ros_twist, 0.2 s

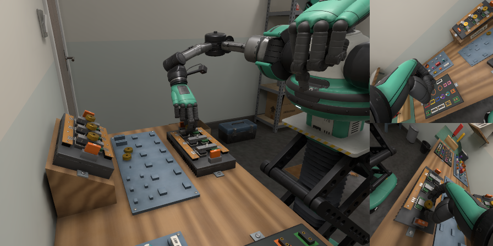R 431 -194 72, 0 0 -100, 6 100 0, 34, tips 15 22 124, 24 71 125, 6 71 125, -10 40 65, -22 39 59. L 431 243 306, 0 0 -100, -100 1 0, 0, tips 21 -44 81, 17 -48 125, 6 -43 74, -10 -40 66, -22 -38 60. Base. Camera 736 500 387, -36 -85 -38, -92 39 0

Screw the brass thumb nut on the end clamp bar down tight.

right_twist: {linear: {x: 0.002, y: -0.002, z: -0.004}, angular: {x: -0.03, y: -0.02, z: 1.79}}
right_gripper: {position: 0.034}
right_thumb: {thumb_x: 0.000, thumb_y: 0.000, thumb_z: 0.000}
right_index: {index_x: 0.000, index_y: 0.000, index_z: 0.000}
right_middle: {middle_x: 0.000, middle_y: 0.000, middle_z: 0.000}
right_ring: {ring_x: 0.000, ring_y: 0.000, ring_z: 0.000}
right_little: {little_x: 0.000, little_y: 0.000, little_z: 0.000}
left_twist: {linear: {x: 0.000, y: 0.000, z: 0.000}, angular: {x: 0.00, y: 0.00, z: 0.00}}
left_gripper: {position: 0.000}
left_thumb: {thumb_x: 0.000, thumb_y: 0.000, thumb_z: 0.000}
left_index: {index_x: 0.000, index_y: 0.000, index_z: 0.000}
left_middle: {middle_x: 0.000, middle_y: 0.000, middle_z: 0.000}
left_ring: {ring_x: 0.000, ring_y: 0.000, ring_z: 0.000}
left_little: {little_x: 0.000, little_y: 0.000, little_z: 0.000}
cmd_vel: {linear: {x: 0.000, y: 0.000}, angular: {z: 0.00}}
